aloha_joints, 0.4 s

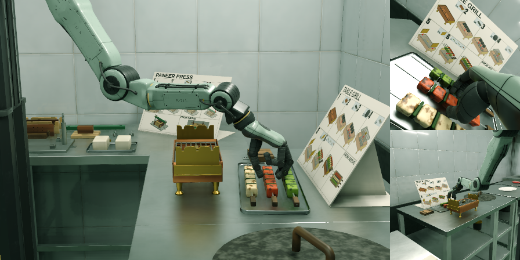R joints 27 29 64 15 -57 -25, 719 -258 46, 3 -1 -100, 99 -11 3, 34, tips 19 30 148, 30 83 150, 8 83 150, -13 48 80. Torso joints 836. Base. Camera 422 -1759 529, 5 97 -23, 100 -6 -1
[0.476, 0.500, 1.120, 0.269, -0.989, -0.440, 0.29, 0.019, 0.030, 0.148, 0.030, 0.083, 0.150, 0.008, 0.083, 0.150, -0.013, 0.048, 0.080, 0.836, 0.000, 0.000, 0.000]

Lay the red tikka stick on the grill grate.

[0.476, 0.502, 1.095, 0.272, -0.965, -0.447, 0.30, 0.019, 0.029, 0.148, 0.030, 0.083, 0.150, 0.008, 0.083, 0.150, -0.013, 0.048, 0.080, 0.836, 0.000, 0.000, 0.000]
